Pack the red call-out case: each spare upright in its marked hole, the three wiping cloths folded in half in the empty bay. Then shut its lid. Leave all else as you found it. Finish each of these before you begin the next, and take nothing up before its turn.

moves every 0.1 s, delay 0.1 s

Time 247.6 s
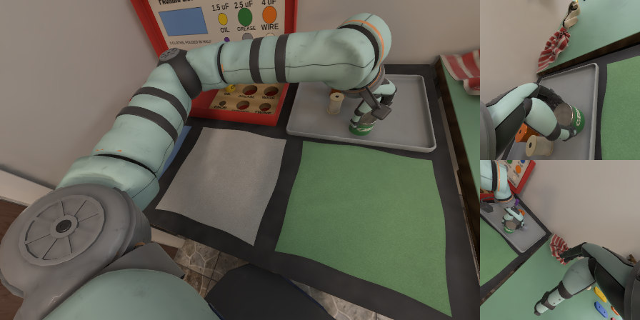C555 R584530259500600500534500594081t513490603i518589604m503590605e603507170 L549586320500600500411500454039t513489604i518438605m504437605e457548330 E538542

L499478499
L498474500
L494472503t502484498m500505499
L488474508t502482497i499512498m500506499
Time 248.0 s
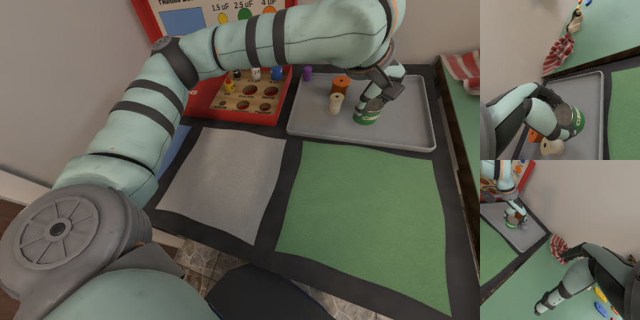C555 R584530259500600500534500594081t513490603i518589604m503590605e602507170 L549577321500600500411500454039t513489604i518438605m504437605e457543330 E538542

L479483514t502480496i499513497
L473491520t502479496i499514497m500507498
L470496522
L469498522
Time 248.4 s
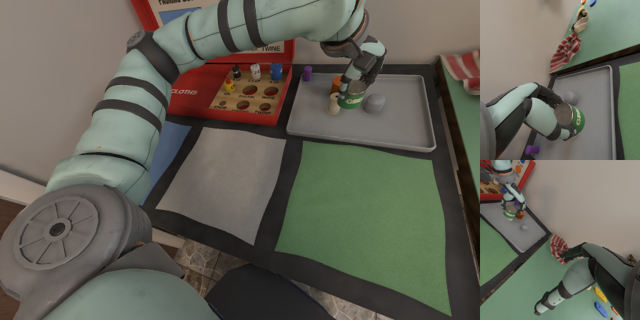C555 R584530259500600500534500594081t513490603i518589604m503590605e603507170 L539571328500600500411500454039t514489604i518438606m503437605e448539331 E538542

L469499523
L469498522
L469498522
L469498523
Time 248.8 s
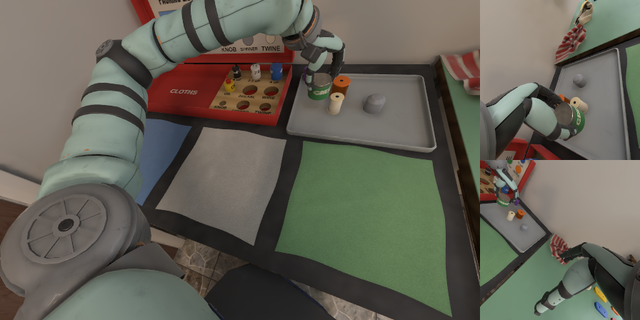C555 R584530259500600500534500594081t513490603i518589604m503590605e603507170 L526571338500600500411500454039t514489604i518438606m503437605e433539330 E538542

L470499523
L470499522
L469498522t500479496
L469498522
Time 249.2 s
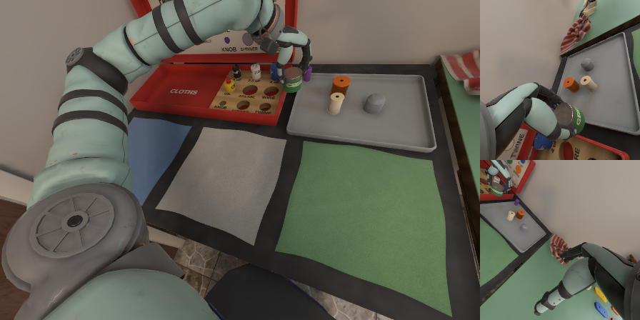C555 R584530259500600500534500594081t513490603i518589604m503590605e603507170 L513571349500600500411500454039t514489604i518438605m503437605e421538326 E538542

L470499522
L470498523
L470498522
L471499521
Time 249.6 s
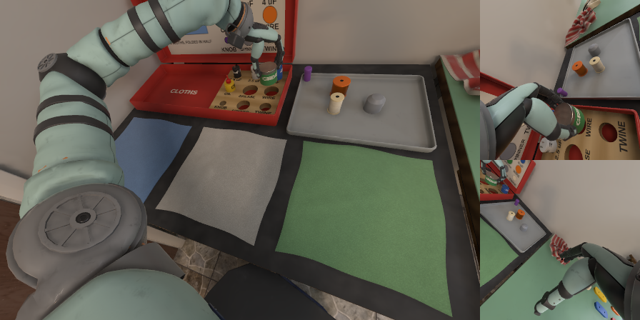C555 R585530259500600500534500594081t513490603i518589604m503590605e603507170 L499571360500600500411500454039t513489604i518438605m503437605e411537322 E538542

L473501519
L476504517
L482512512
L490518507
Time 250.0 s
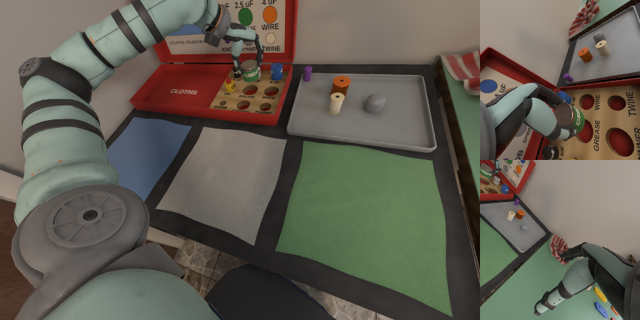C555 R585530259500600500534500594081t513490603i518589604m503590605e603507170 L488573368500600500411500454039t513489604i518438606m503437605e406536319 E538542

L495517503
L498515500t500482497i500512497m501506498
L500511498t500485498i500510498m501505499e502502502
L500506498
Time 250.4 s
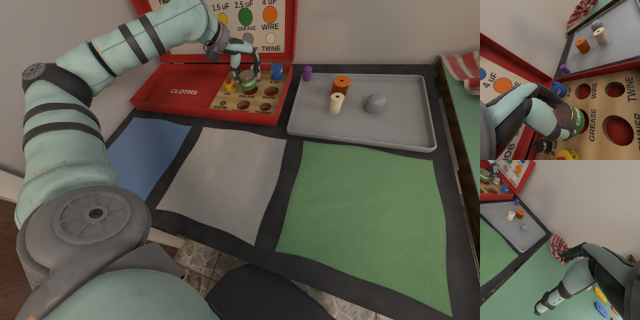C555 R585530259500600500534500594081t513490603i518589604m503590605e603507170 L486581370500600500411500454039t513489604i518438605m503437605e404537318 E538542

hold
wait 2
L500499499
L501500499
L501501499
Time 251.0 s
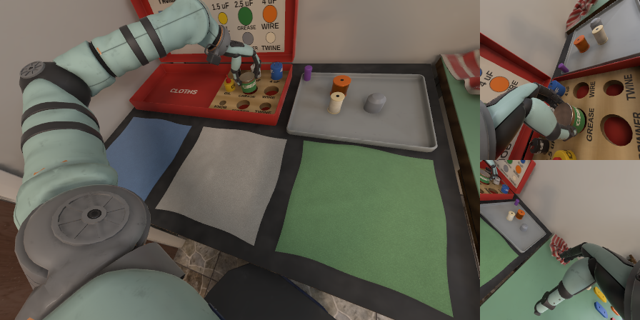C555 R584530259500600500534500594081t513490603i518589604m503590605e603507170 L486582370500600500411500454039t512489604i518438605m504437605e404537318 E538542

L500502499
L500503499
L500503499
L499504499
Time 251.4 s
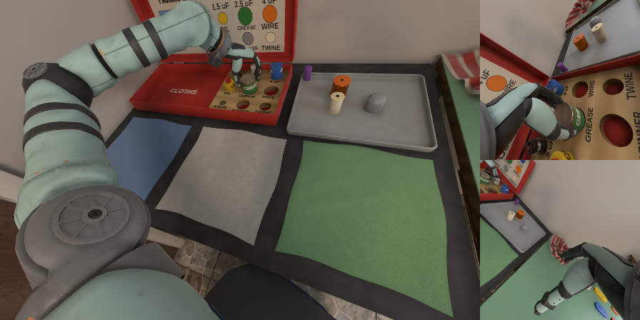C555 R584530259500600500534500594081t513490603i518589604m503590605e603507170 L486584370500600500411500454039t512489604i518438605m504437605e405538319 E538542

L500504499
L500503498
L500503498
L500503499
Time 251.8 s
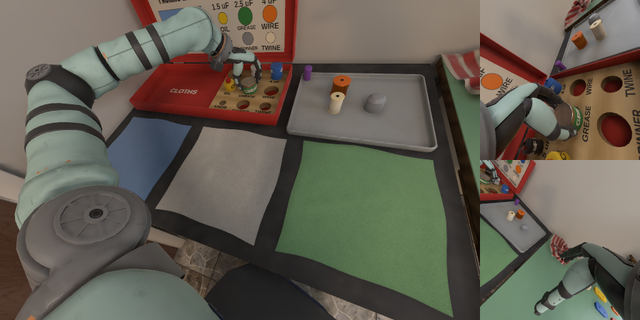C555 R584530259500600500534500594081t513490603i518589604m503590605e603507170 L486587370500600500411500454039t512489604i518438605m504437605e405538319 E538542

Lt502485498
L499500499
hold
hold
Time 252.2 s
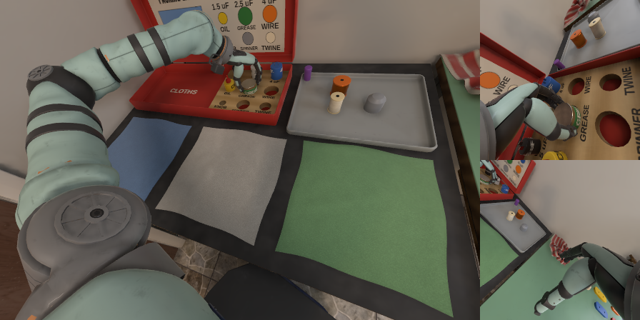C555 R584530259500600500534500594081t513490603i518589604m503590605e603507170 L486588370500600500411500454039t513489604i518438605m504437605e405539319 E538542

Lt501488499i499507499m500504499
Lt500496500i500502500m500501500
Lt500501500i500499500m500499500
Lt500501500i500499500m500499500
Lt500502500i500498500m500498500
Lt500502500i500498500m500498500
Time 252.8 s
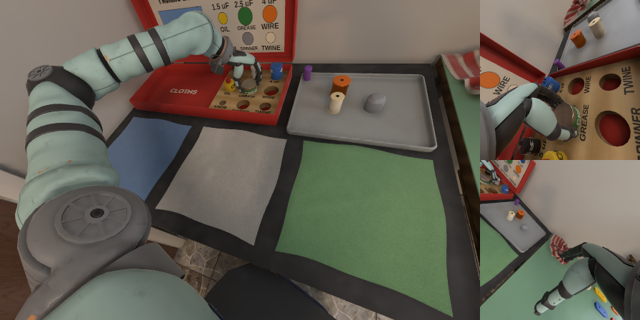C555 R584530259500600500534500594081t513490603i518589604m503590605e603507170 L486588370500600500411500454044t513491605i518435606m504435605e404539319 E538542

Lt500505500i500493500m500493500
Lt500503500i500493500
Lt500501500m500495500
hold
Lt499499500i499500500
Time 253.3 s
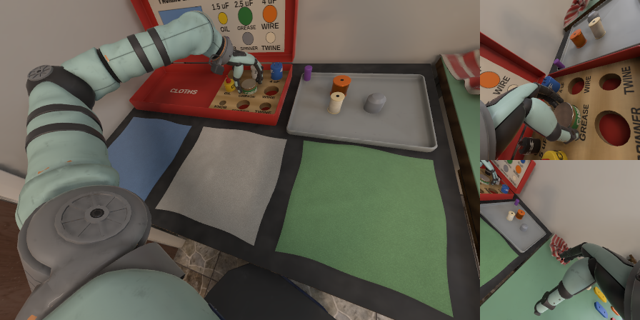C555 R584530259500600500534500594081t513490603i518589604m503590605e603507170 L486588370500600500411500454053t513494605i518428606m504428605e404539319 E538542

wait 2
L500495499t500502500i500498500m500498500
L500491499
L500486499m500498500
L500482498
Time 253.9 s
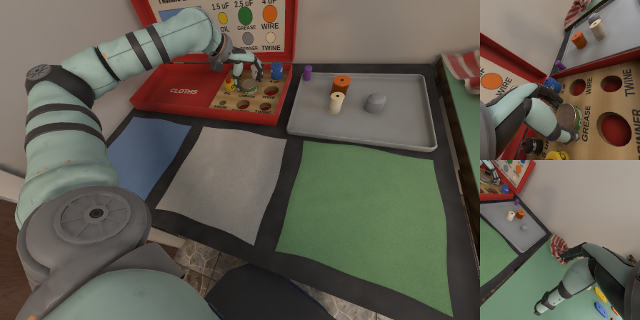C555 R584530259500600500534500594081t513490603i518589604m503590605e603507170 L486586370500600500411500454056t513495605i518427606m504426605e405538319 E538542

L500477498
L503474498
L511475496
L521479494
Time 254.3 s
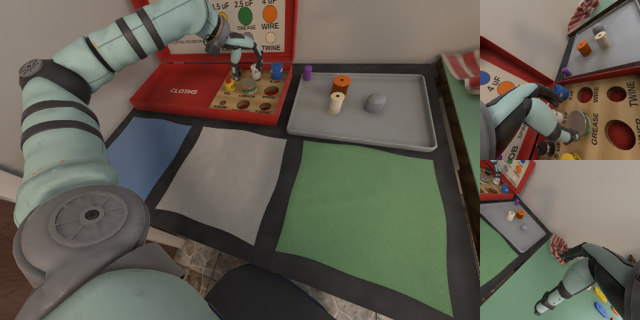C555 R584530259500600500534500594081t513490603i518589604m503590605e603507170 L488576369500600500411500454057t513495605i518426606m504426605e405536319 E538542

L529488492
L533495490
L535498490
L535498489
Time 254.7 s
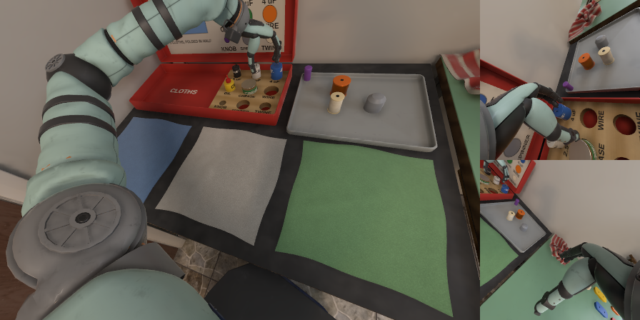C555 R584530259500600500534500594081t513490603i518589604m503590605e603507170 L501572366500600500411499454057t513495605i518426606m504426605e413538323 E538542

L534498489
L535498489
L535499489
L535499490
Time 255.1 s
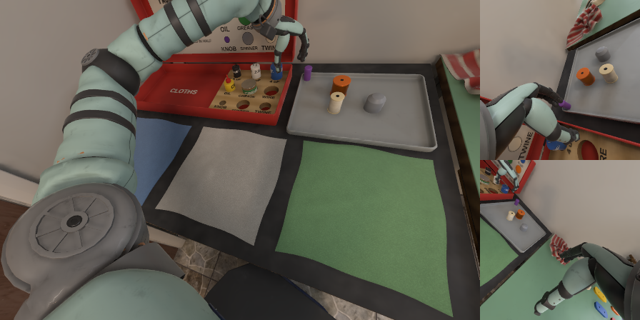C555 R584530259500600500534500594081t513490603i518589604m503590605e603507170 L517572361499600500411499454057t513495605i518426606m504426605e425541328 E538542

L535498490
L534498490
L534499489
L533500489e532500501
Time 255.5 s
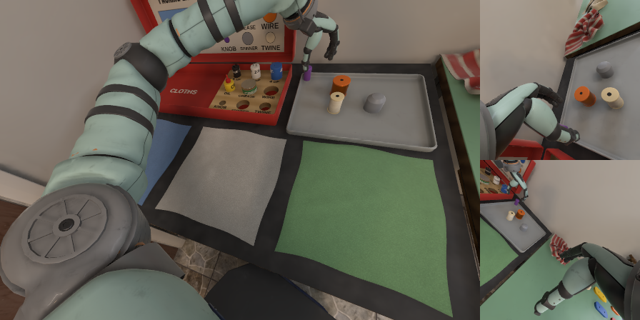C555 R584530259500600500534500594081t513490603i518589604m503590605e603507170 L532572357499600499411499454057t513495605i518426606m504426605e439542331 E538542

L530504491
L526511492
L516519495
L506522498
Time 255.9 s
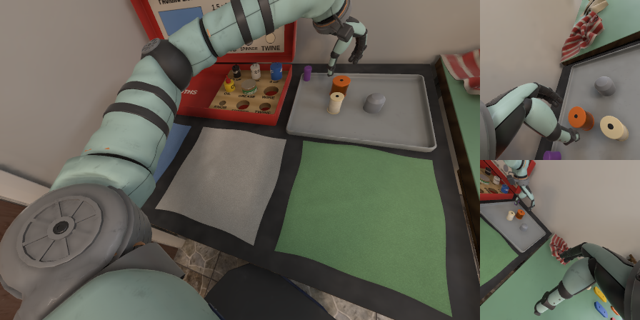C555 R584530259500600500534500594081t513490603i518589604m503590605e602507170 L545577354499600500411499454057t513495605i518426606m504426605e452543331 E538542

L500521499
L498517499
L499512499
L499507499
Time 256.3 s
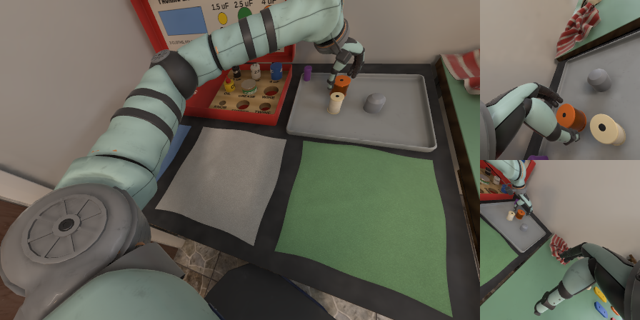C555 R584530259500600500534500594081t513490603i518589604m503590605e603507170 L546586353500600500411500454057t513495605i518426606m504426605e452548330 E538542

hold
L499499499
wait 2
Lt500496500i500503500m500505500
hold
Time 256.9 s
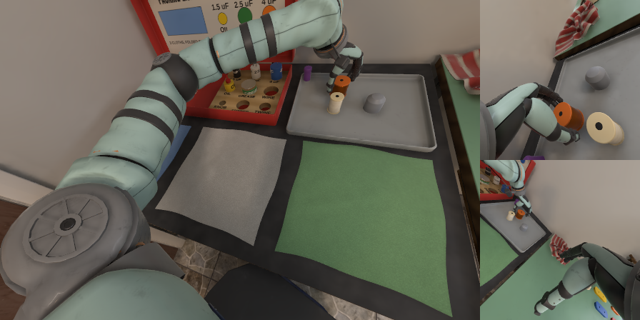C555 R584530259500600500534500594081t513490603i518589604m503590605e603507170 L546587353500600500411500454057t513495605i518426606m504426605e452550330 E538542

Lt500496500i500503500m500505500
Lt500496500i500504500m500505500
Lt500496500m500505500
Lt500496500i500504500m500505500
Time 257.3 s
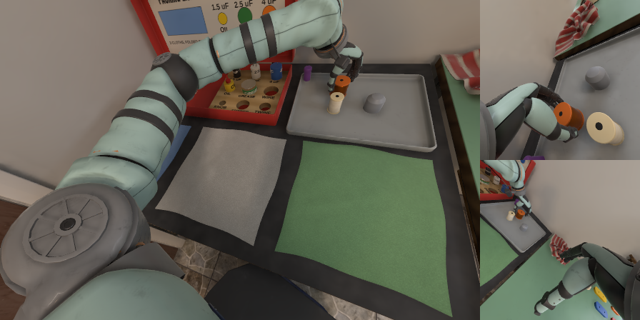C555 R584530259500600500534500594081t513490603i518589604m503590605e603507170 L546587353500600500411500454046t513490605i518431606m504433605e452550330 E538542

Lt500496500i500505500m500505500
Lt500496500i500505500m500505500
Lt500496500i500506500m500501500
Lt500499500i500506500
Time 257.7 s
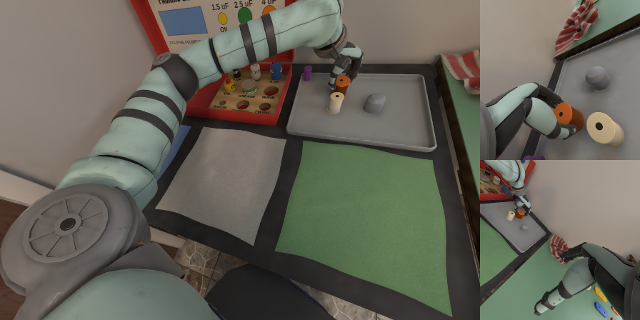C555 R584530259500600500534500594081t513490603i518589604m503590605e603507170 L546587353500600500411500454037t513486605i518436606m504438606e452550330 E538542

Li500502500m500502500
Lt500491499i500506499m500504499
Lt501484497i500509497m500506498
Lt501485497
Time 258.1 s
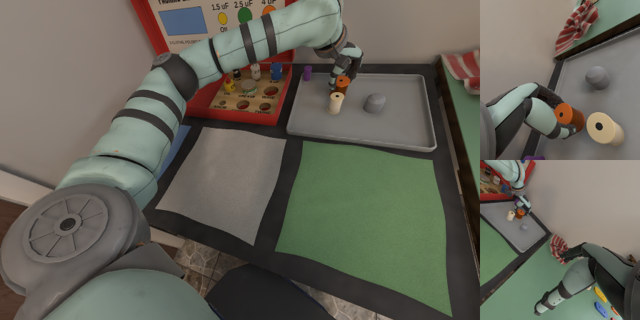C555 R584530259500600500534500594081t513490603i518589604m503590605e603507170 L546587353500600500411500454035t513486605i518439606m504439605e452550330 E538542

Lt501485497i499509498m500506499
Lt501485497
Li499510498
Lt501485497
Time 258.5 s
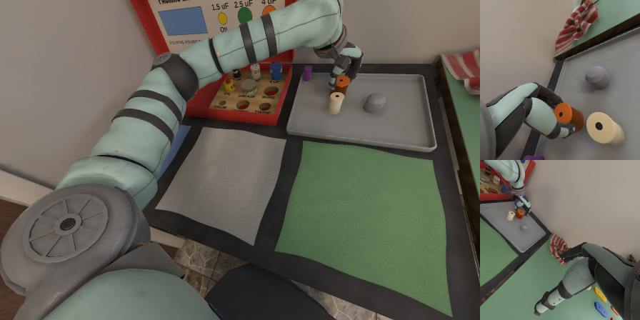C555 R584530259500600500534500594081t513490603i518589604m503590605e603507170 L546587353500600500411500454034t513485604i517439605m503439606e452550330 E538542

Lt501484497i500511498
L499496499m500507498
L499493499t501483497
L499487499
L499481499t501482496i499511497
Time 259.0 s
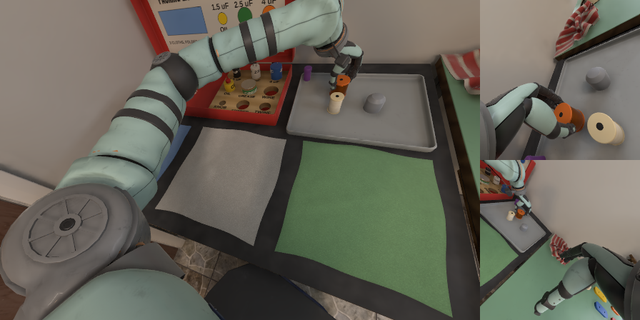C555 R584530259500600500534500594081t513490603i518589604m503590605e603507170 L546586353500600500411500454033t513485605i518439605m503439606e452549330 E538542

L498475500i499512497
L497470500500499500500t501480495i500513497m501507498
L489472501500497500500t502479495i500513497
L478479504500496500500
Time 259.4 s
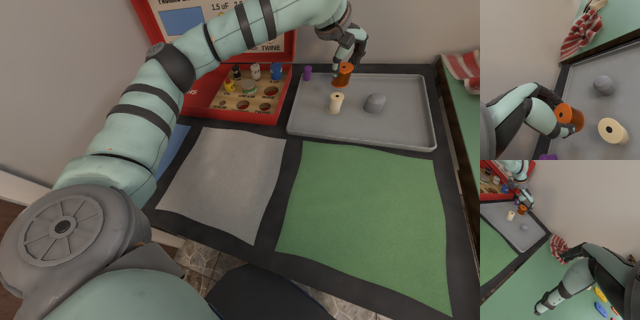C555 R584530259500600500534500594081t513490603i518589604m503590605e603507170 L545577354500600500412500453033t513485605i518439605m503439606e452544330 E538542

L470486506500496500500
L466493507500495500500
L464498507500495500500
L464499507500496500500
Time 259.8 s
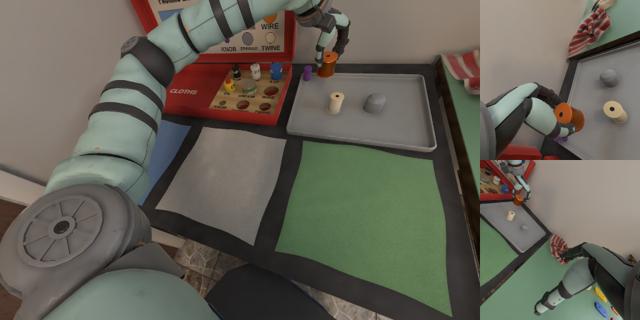C555 R584530259500600500534500594081t513490603i518589604m503590605e603507170 L534571356500600500415500447033t513485605i518439605m504439606e442540331 E538542

L464498508499496500500
L465498508499495501500
L465498507500495501500
L465499506500496500500
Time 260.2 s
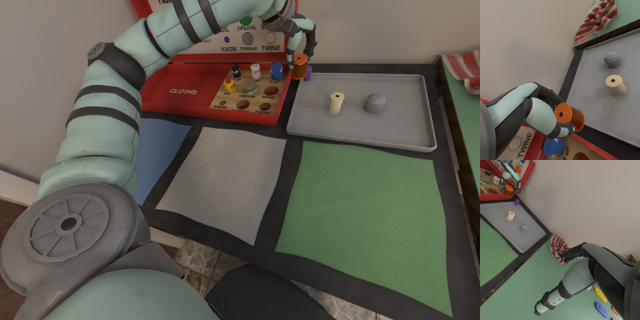C555 R584530259500600500534500594081t513490603i518589604m503590605e603507170 L518571360500600500419500441033t513485605i518439605m504439606e428539328 E538542

L468503506500496500500
L473510506500497501500
L481515504
L491518501500499500500
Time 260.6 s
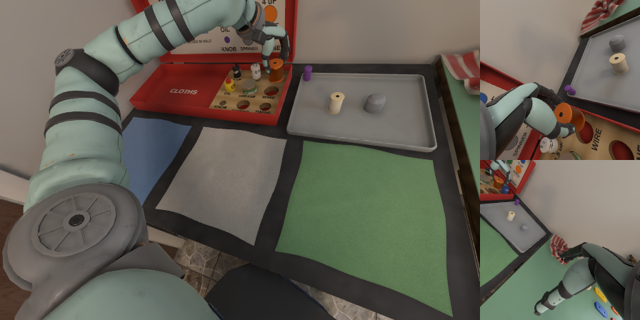C555 R584530259500600500534500594081t513490603i518589604m503590605e603507170 L504574363500600500423500437033t513485605i518439605m504439606e416537325 E538542

L497516499
L499511499
L500505499
hold
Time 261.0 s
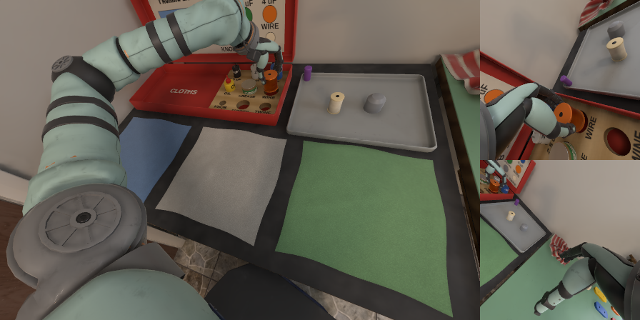C555 R584530259500600500534500594081t513490603i518589604m503590605e603507170 L502581364500600500423500436033t513485605i518439605m504439606e414539324 E538542

hold
hold
L500499499
hold
L499500498
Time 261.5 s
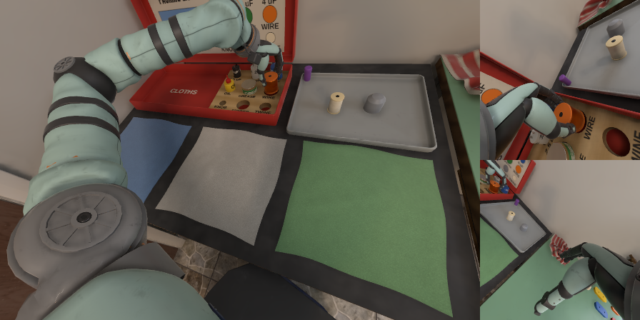C555 R584530259500600500534500594081t513490603i518589604m503590605e603507170 L502582364500600500423500436033t513485605i518439605m504439606e414540324 E538542

L499502498
L500503499
L500503499
L499504499
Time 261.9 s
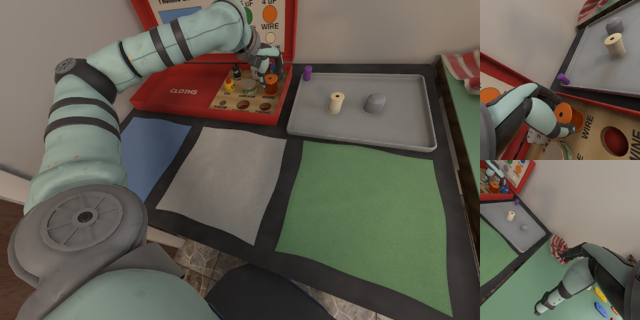C555 R584530259500600500534500594081t513490603i518589604m503590605e603507170 L502584364500600500423500436033t513485605i518439605m504439606e414540324 E538542

L499504499
L500503499
L500503499
L499502499
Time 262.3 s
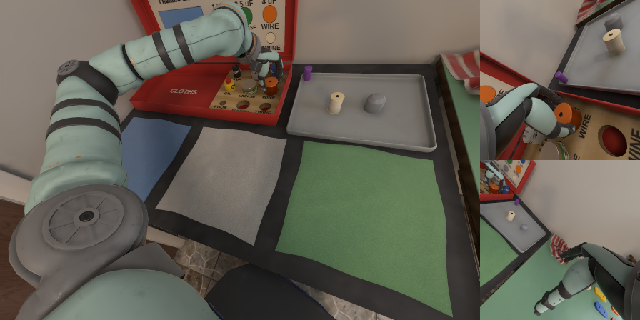C555 R584530259500600500534500594081t513490603i518589604m503590605e603507170 L502586364500600500423500436033t513485605i518439605m504439606e414541324 E538542

L499501499
L500500499
hold
hold
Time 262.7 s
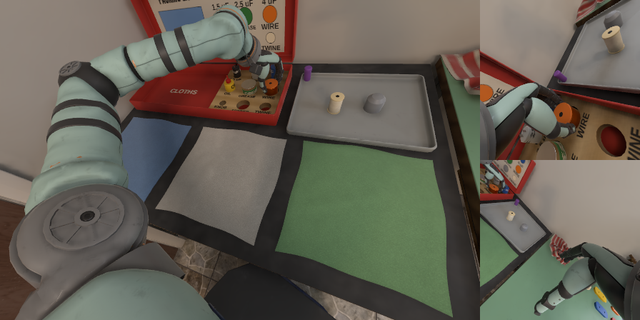C555 R584530259500600500534500594081t513490603i518589604m503590605e603507170 L502587364500600500423500436033t513485605i518439605m504439606e414542324 E538542

Lt503480495
hold
Lt502490498i499507499m500504499
Lt499500500i500501500m500501500
Lt499501500i500499500m500499500
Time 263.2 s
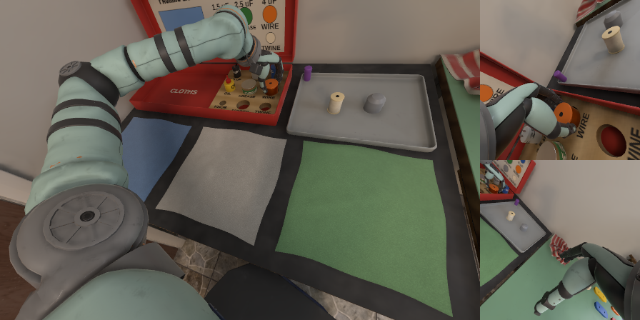C555 R584530259500600500534500594081t513490603i518589604m503590605e603507170 L502587364500600500423500436034t514485604i518439606m504439606e414542324 E538542

Lt499501500i500498500m500498500
Lt500501500i500498500m500497500
Lt500502500i500497500m500497500
Lt500506500i500493500m500493500
Lt500504500i500494500
Lt500502500
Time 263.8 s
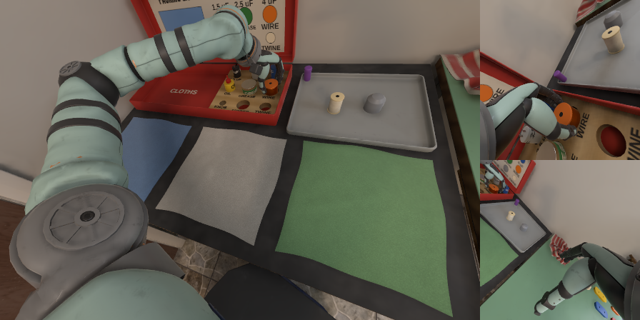C555 R584530259500600500534500594081t513490603i518589604m503590605e603507170 L502588364500600500423500436043t513489605i518434606m504434606e414542324 E538542

hold
Lt500499500
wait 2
L499494499t500495500i500504500m500505500
L499488499
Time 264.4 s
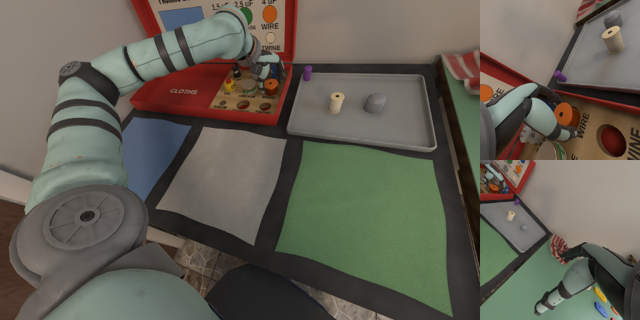C555 R584530259500600500534500594081t513490603i518589604m503590605e603507170 L502587364500600500423500436048t513491605i518431606m503430606e414542324 E538542

L500481498t499500500i500501500m500501500
L501475499t500495499i499503499m500501499e504490501
L506471502t501488498i499508499m500504499
L513471505t501482496i499512498m500507498
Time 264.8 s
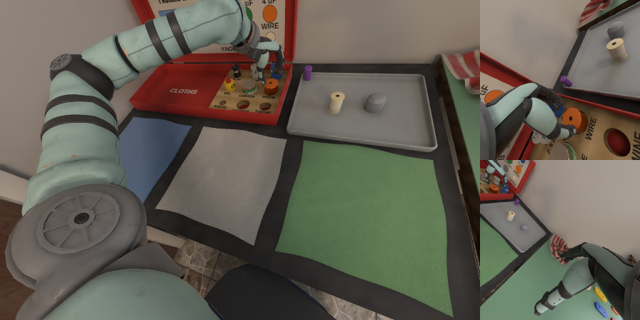C555 R584530259500600500534500594081t513490603i518589604m503590605e603507170 L502578364500600500423500436039t513486604i518435605m504434605e414538324 E538542

L522480508t500503500i500499500m500500501
L530491511500500500500t499509502m500498501
L534496513
L534498514
